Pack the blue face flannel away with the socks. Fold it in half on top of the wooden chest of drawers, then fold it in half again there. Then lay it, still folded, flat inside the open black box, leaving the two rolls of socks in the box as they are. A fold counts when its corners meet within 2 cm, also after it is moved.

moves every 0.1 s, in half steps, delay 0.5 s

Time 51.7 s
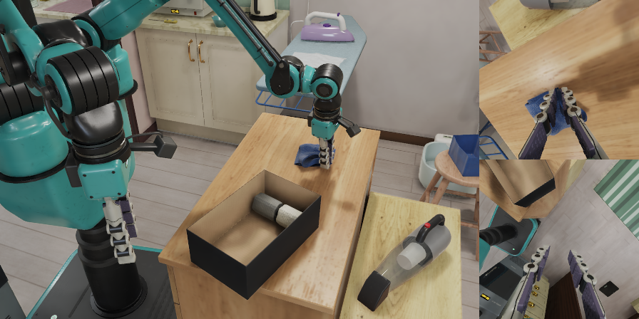C535 R453617359501600501513501401040e391508430 L552675487510599514447517417010e471551505

hold
hold
hold
hold
hold
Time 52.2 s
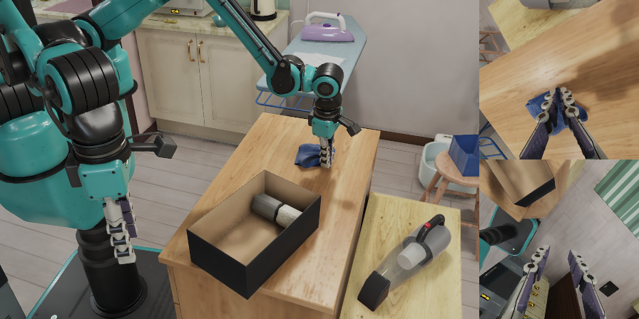C535 R453617359501600501513501401040e391508430 L553675488509599513446516417005e471551505

hold
L499496502498500499510
L497486498498500499520
L494468495
L492450497497496500524
L490440520489486504500
L486442547478472509512
L486454577466458514500
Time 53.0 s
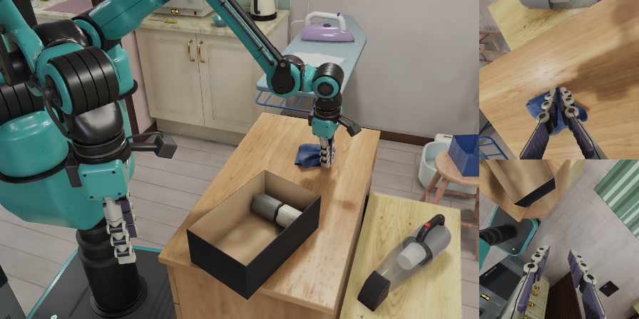C535 R453617359501600501513501401040e391508430 L553675487509599513446516417008e471551505

L485466595459450517506
L486476590462452516500
L489482573470460512500
L491488544481476508500
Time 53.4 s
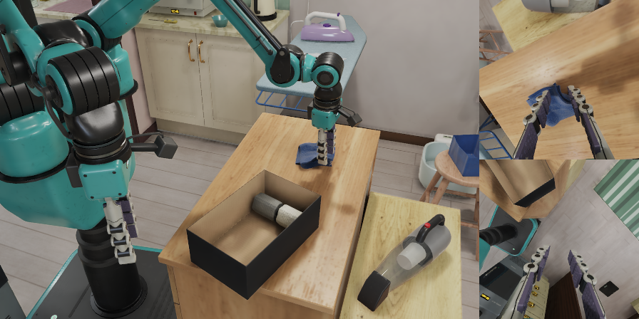C535 R453617359500600501513501401040e391508430 L552669487508599512448514416037e469546506

hold
L497496508
hold
hold
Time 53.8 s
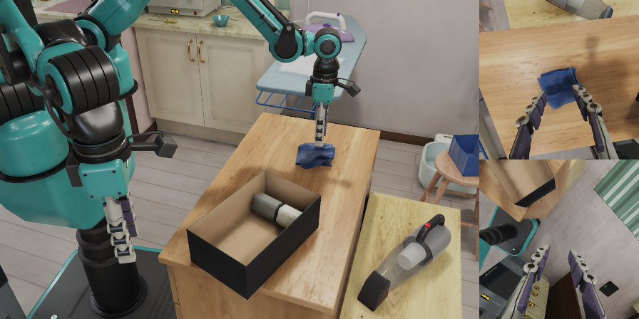C535 R453617360500600501513501401040e391508430 L550662502499600490474490404054e468541519

hold
L483506512493492500493
L469518521487484500484
L456528531480476503500
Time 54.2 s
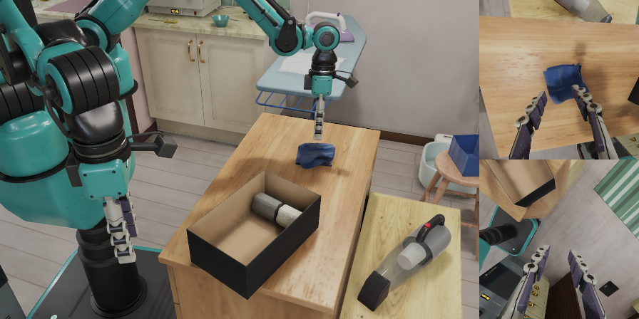C535 R453617359500600501513501401040e391508430 L549662506497599484482484403054e468540524

L453534532479474501500
L463538522483480502500
L477540510
L489538501
L495534496
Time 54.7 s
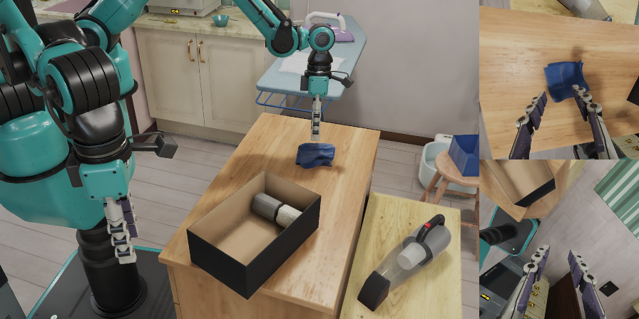C535 R453617359500600501513501401040e391508430 L546664508498598480487480403049e468539525

L497524498
hold
hold
hold
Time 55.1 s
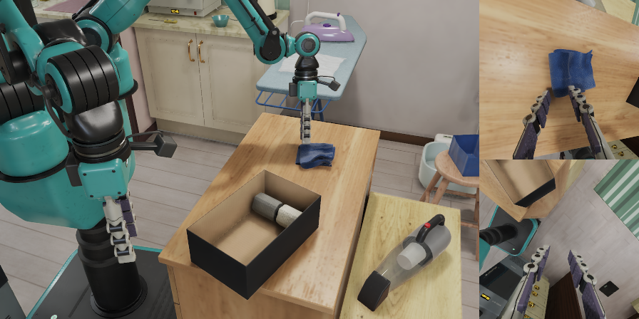C535 R453617360501600501513501401040e391508430 L540670511500596471497471404038e469541530

hold
L499496504500500500491
L498496506498500499482
L498496509
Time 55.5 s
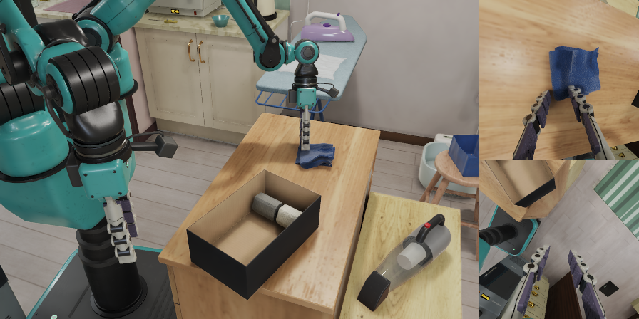C535 R453617359500600501513501401040e391508430 L540674511499596471498471404038e471544530

L498496509500500500490
L500498510500500500490
L500500510500500500491
L500502507500500500494
L499502504502500501495
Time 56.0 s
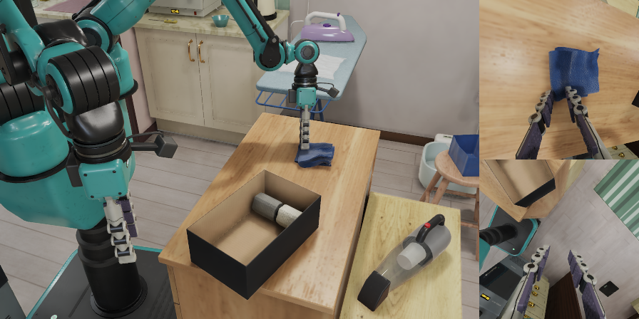C535 R453617359500600501513501401040e391508430 L540674511499596471497471404021e471544530

hold
hold
L500504507501500498507
L500498513501500498523
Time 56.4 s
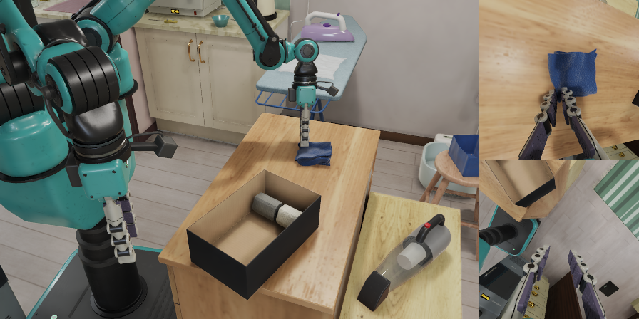C535 R453617359501600501513501401040e391508430 L540674512500595470497470405010e471544531

L501478518503500500500
L506450512506502499513
L518434483516510499500
L531434453524518498503
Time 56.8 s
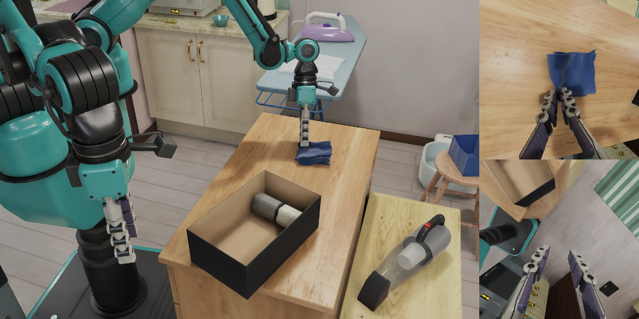C535 R453617359501600501513501401040e391508430 L540674512499595470497470405007e471544531

L535446438524520498500
L531460443521516499500
L518474463514510498500
hold
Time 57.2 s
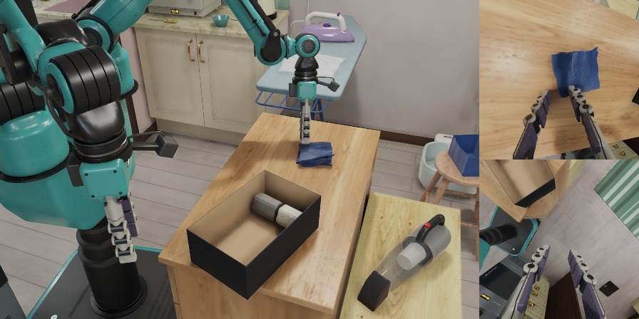C535 R453617360500600501513501401040e391508430 L541672515499596472497472404037e470542532

hold
hold
hold
hold
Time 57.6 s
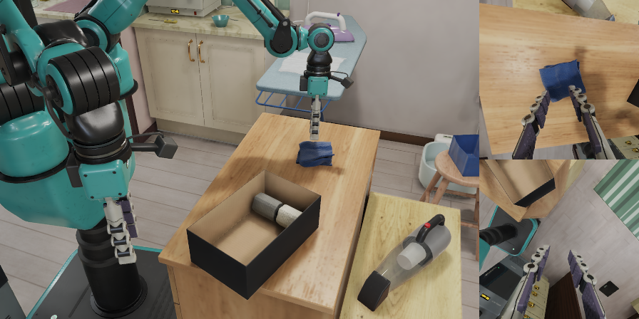C535 R453617359500600501513501401040e391508430 L547662506497599485487485402040e467539524

L499496502
L497502510494500501497
L492512524486500502500
L486526537478500503494
L484536543473500502500
L486542537476500502500
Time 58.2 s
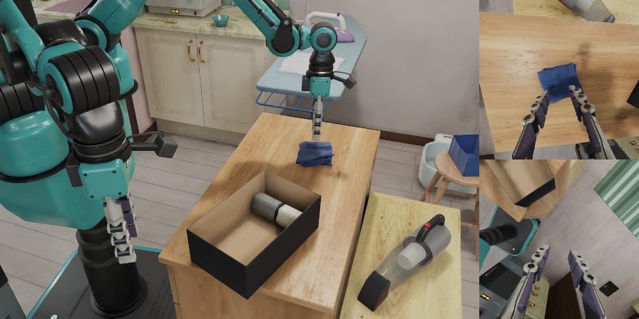C535 R453617359500600501513501401040e391508430 L547661504498599487485487402040e467538522

L490542520483500502500
L494540505
L495536496
L498528496
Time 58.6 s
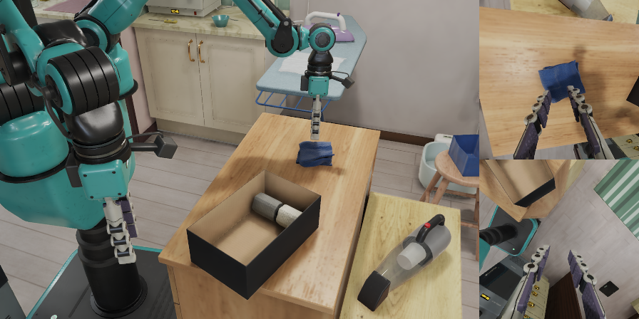C535 R453617359501600501513501401040e391508430 L546663507497598481485481403034e468539525

L498516496
hold
hold
L499498502
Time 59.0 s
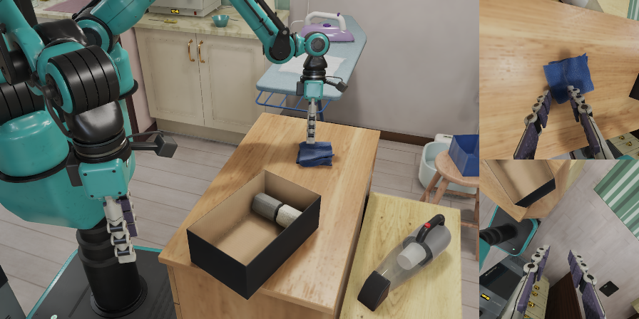C535 R453617360501600501513501401040e391508430 L545670511496595470486470406034e472544530

hold
L499498502500500500490
L499496504
L499496504500500500479
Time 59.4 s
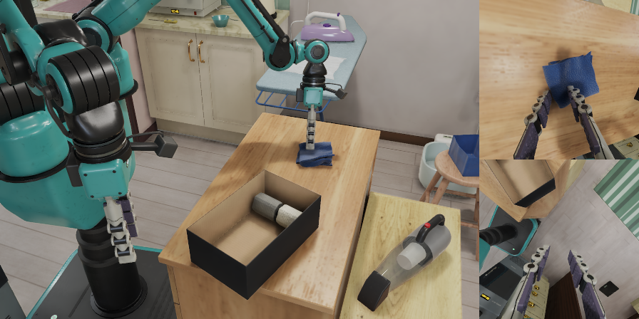C535 R453617359500600501513501401040e391508430 L544674511496595470486470406034e473547530

L500496507
L498498509500500500493
L500500507501500498493
hold
hold
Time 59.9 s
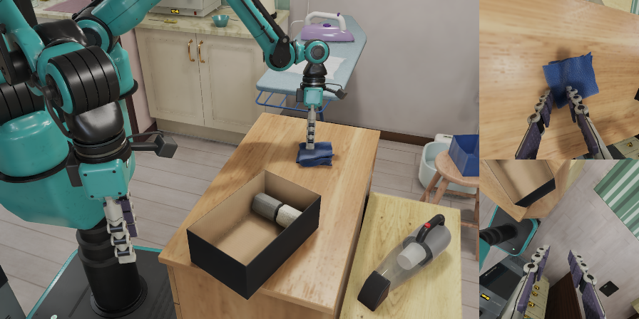C535 R453617359500600501513501401040e391508430 L545674511496595470486470406017e473547530

hold
hold
hold
L498484499
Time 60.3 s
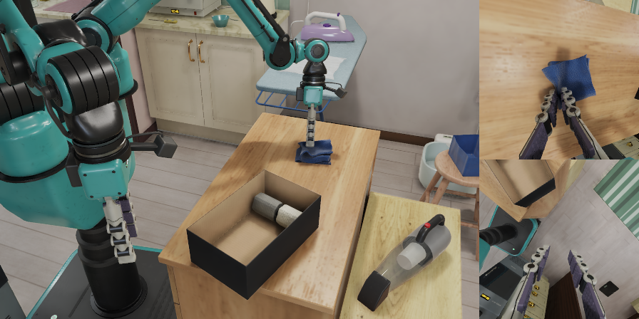C535 R453617359501600501513501401040e391508430 L545674512496595470486470406008e473547530

L498466496
L498452493
L497448490500500500500
L496460492
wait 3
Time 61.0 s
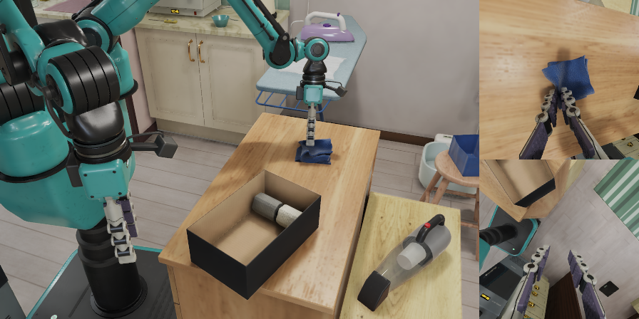C535 R453617359500600501513501401040e391508430 L545672512496596471486470406008e472546530

hold
L500502507489500501500
L500510513478500503500
L503520522464500505500
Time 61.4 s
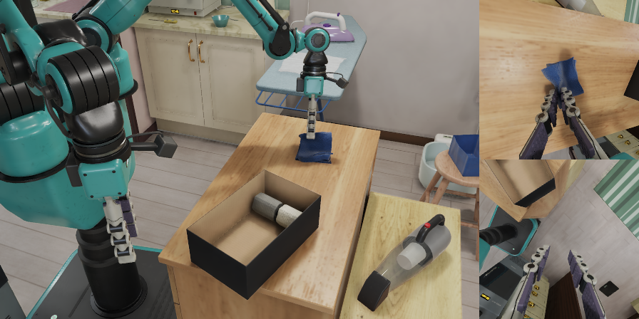C535 R453617359500600501513501401040e391508430 L544666510496596471486471405008e469541530

L502526527455500506500
L502528527454500507500
L502528524457500507500
L501528518462500506500
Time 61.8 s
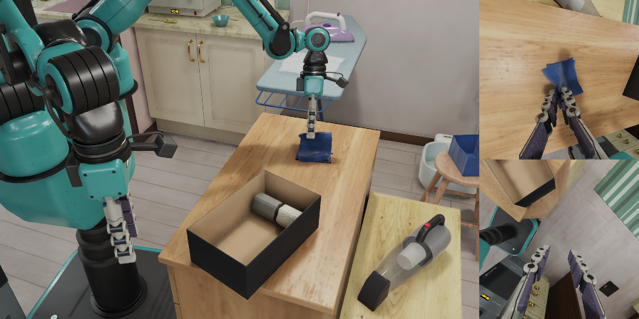C535 R453617359501600501513501401040e391508430 L544666511495595468486468406008e470542530

L499524514469500504500
L498516509480500503500
L499506504
hold
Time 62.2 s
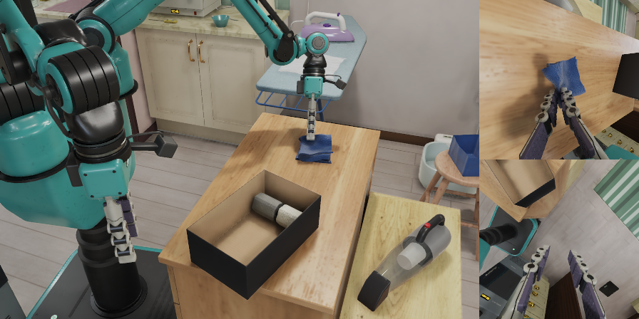C535 R453617360501600501513501401040e391508430 L545671514492584447487446417008e475550538

hold
hold
L498498496517500498500
L498496493531500496516
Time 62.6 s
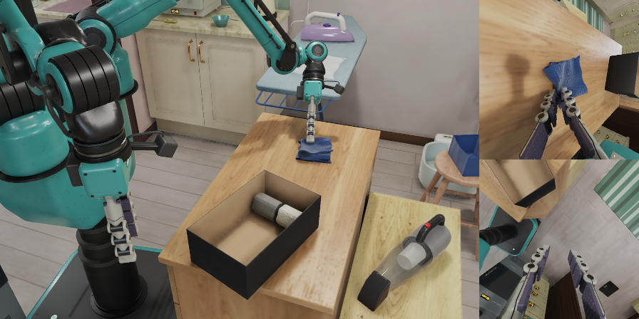C535 R453617360501600501513501401040e391508430 L545675517490574434489433426008e479560545

L497490490543502493500
L497482490546500493527
L498472493543500493500
L497462498538500494505
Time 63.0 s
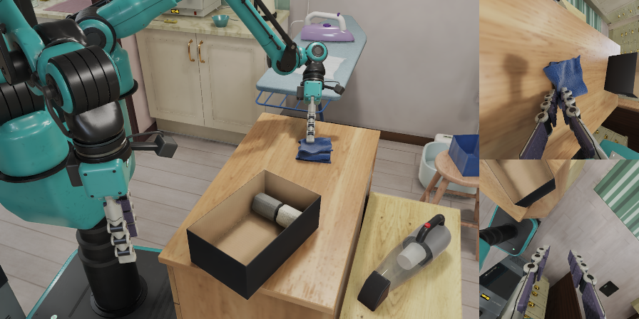C535 R453617360500600501513501401040e391508430 L545675517490574434489433427008e479561546

L498452503532500494500
L498448506526500495500
L499458504518500496500
L499476504
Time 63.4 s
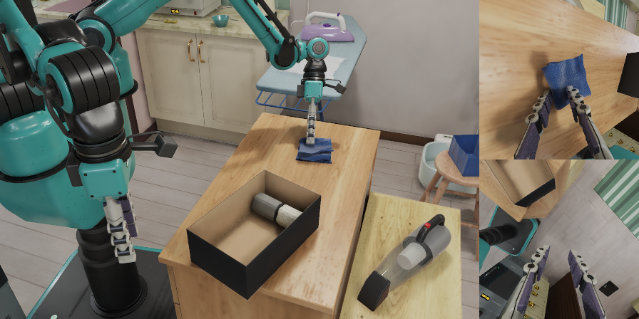C535 R453617359500600501513500401040e391508430 L545674515492587452487451414035e477553539

hold
hold
hold
L497496500500500500500
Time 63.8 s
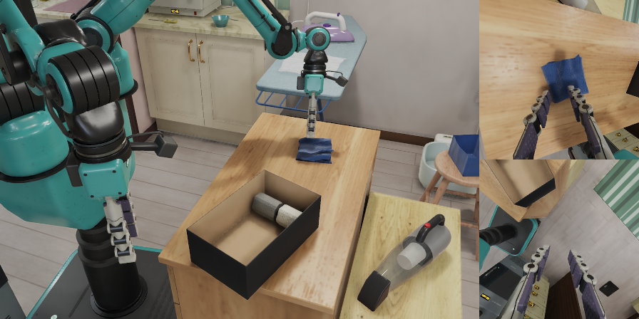C535 R453617359500600501513501401040e391508430 L545667516495595469486468406036e471544533

L502502504494500501495
L509514512485502503500
L515528517474504505490
L518538519468504506500
L516540515472504504500
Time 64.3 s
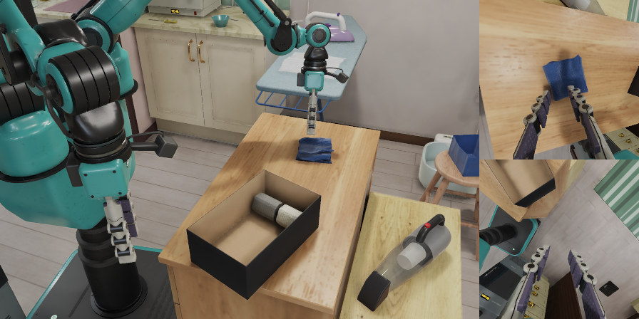C535 R453617359500600501513501401040e391508430 L545665516496596471486471405036e469541532

L507536508
L500526500
hold
hold
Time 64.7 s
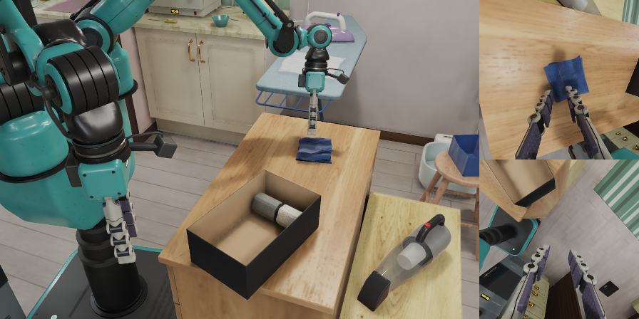C535 R453617359501600501513501401040e391508430 L546667517494593465485465408026e472545535

hold
hold
hold
L498498496500500500491
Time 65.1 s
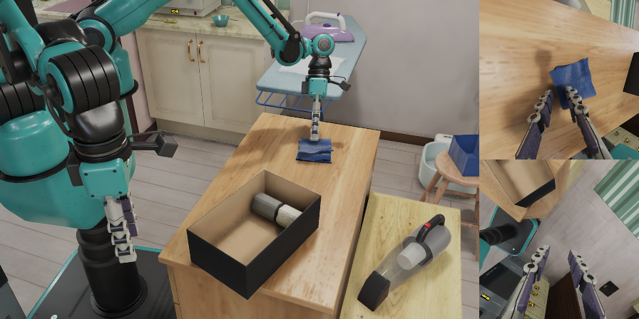C535 R453617360500600501513501401040e391508430 L549673519491588454484453413026e477554539

L498500493500500500483
L497500490
L497500490500500500490
L497500490500500500495
hold
L498498496500500500495
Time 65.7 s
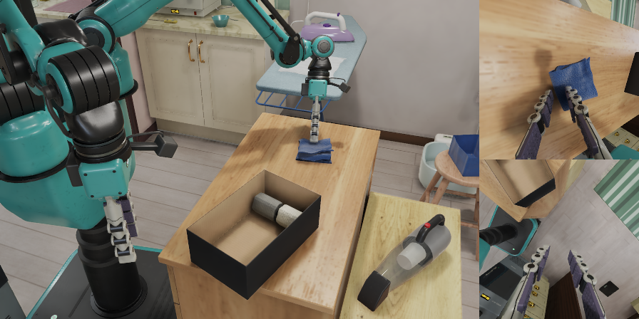C535 R453617360500600501513501401040e391508430 L549675519492588454484453413026e477554539

L498498499
hold
hold
hold
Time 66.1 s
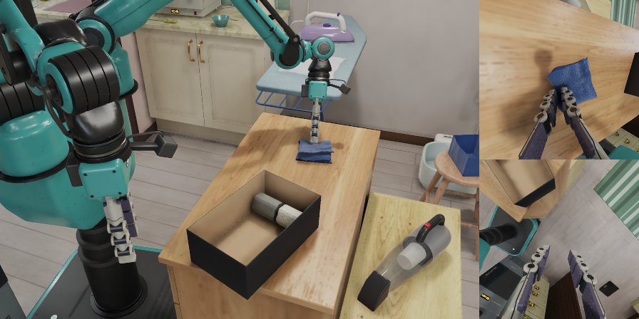C535 R453617360500600501513501401040e391508430 L548675517491588454484453413011e477555538

hold
L497482498506500499500
L496464492512500497500
L495448486518500496500
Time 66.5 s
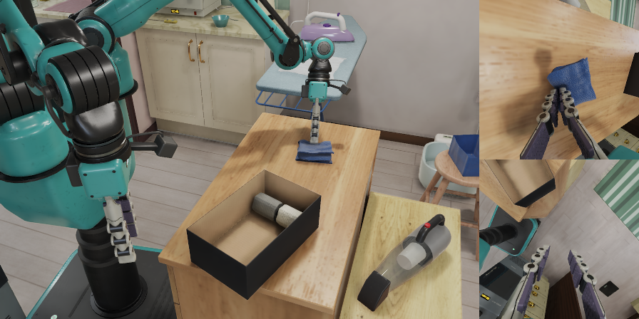C535 R453617359500600501513501401040e391508430 L548675517491588454485453413004e477555538

L495442481522500494500
L495442481522500494500
L493448480521500496500
L495462486515500497500
hold
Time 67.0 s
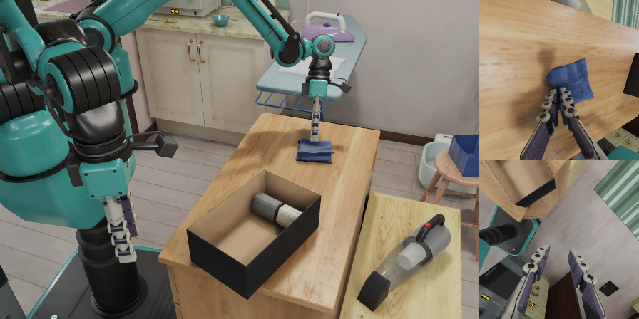C535 R453617360500600501513501401040e391508430 L548672516492590457484457411004e476552537

hold
hold
hold
hold
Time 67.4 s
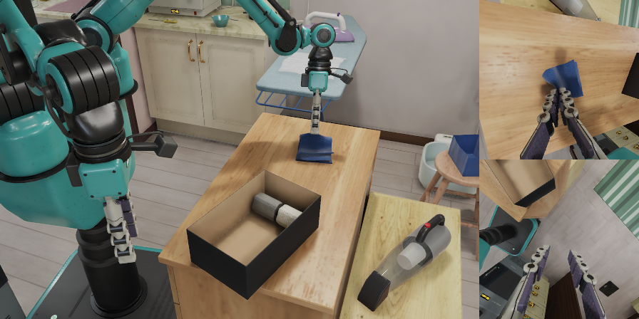C535 R453617359500600501513501401040e391508430 L547663512494595469483468407003e471543532

hold
L497474490
L494450478
L491426465
L489414459500502500500
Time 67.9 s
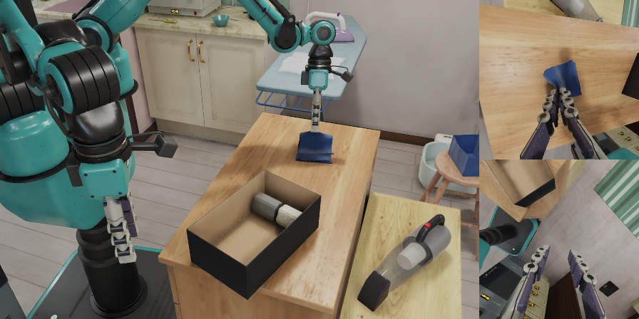C535 R453617359500600501513501401040e391508430 L547662512495596471483471406003e469541530

L484406452500504500500
L479402446500506500500
L470398437500510500500
L464396429500516500500
L454400419500520500500
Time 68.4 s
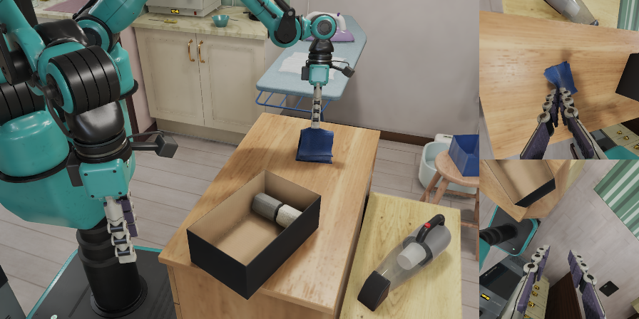C535 R453617359500600501513501401040e391508430 L547656509495596471483471406003e466537529

L448408410498520499500
L441424399497520500500
L436442390497520500500
L432462382499520502500
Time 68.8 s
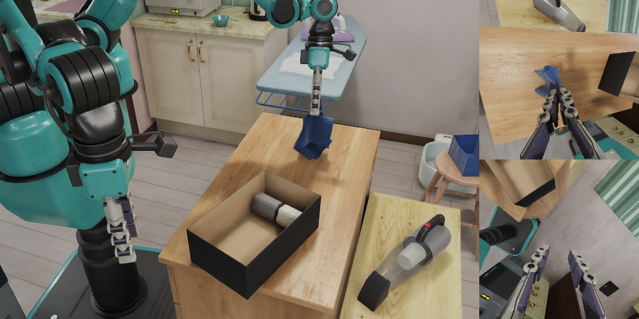C535 R453617359500600501513501401040e391508430 L545642502494596472481471406003e458529525

L430478378500520500500
L428488377500520500500
L427494375497518500500
L428498374497518500500
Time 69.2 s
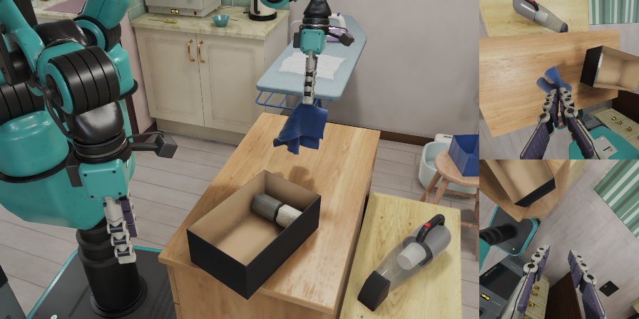C535 R453617359500600501513501401040e391508430 L537627488491596473471472409003e448521521

L428498374497518500500
L428498374499518502500
L428498374499518502500
L428498374499516502500
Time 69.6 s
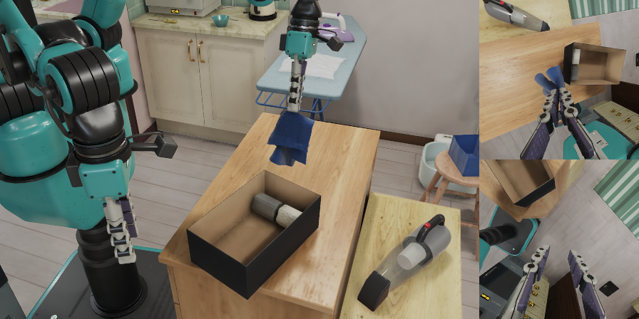C535 R453617359500600501513501401040e391508430 L526621468488596474461472413003e442519515

L430498375498516499500
L430504378498516499500
L431516383497516500500
L442542402497514500500
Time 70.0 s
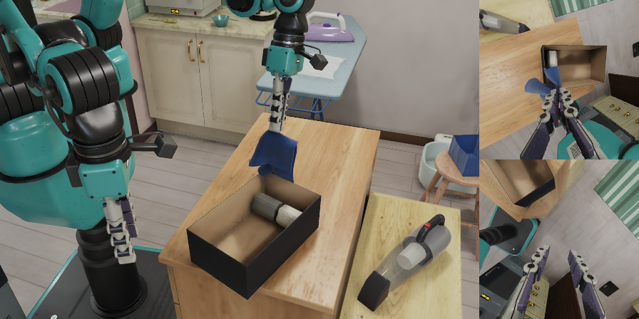C535 R453617359500600501513501401040e391508430 L513621444485596476451471418003e438519507

L453568423499510502500
L469590451
L481600473499504502500
L489594489
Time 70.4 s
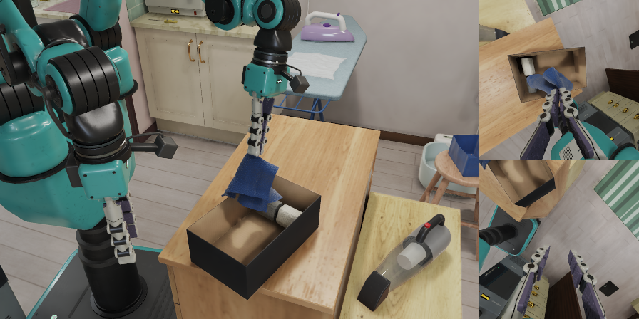C535 R453617359500600501513501401040e391508430 L502621423483596477443472423003e437521499

L492578497
L497548500
L499522502
hold
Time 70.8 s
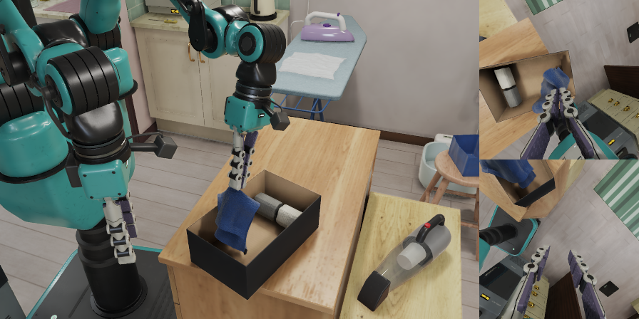C535 R453617359501600501513501401040e391508430 L493631408481596478438471427003e438526490

hold
hold
hold
hold
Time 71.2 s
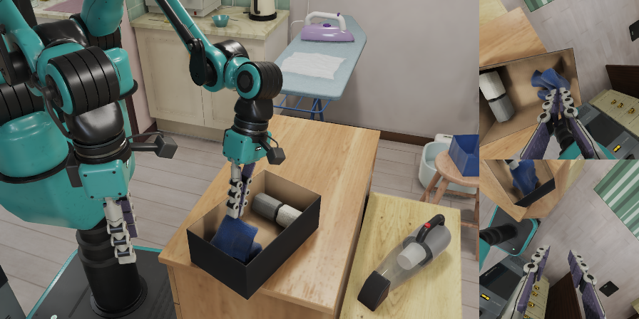C535 R453617359501600501513501401040e391508430 L492646406480596478438470428003e442532485

L499472504502500497500
L501444506504500495500
L503414510506500492500
L503400510507500490500
L504390511510500490500
L505388509509500492500
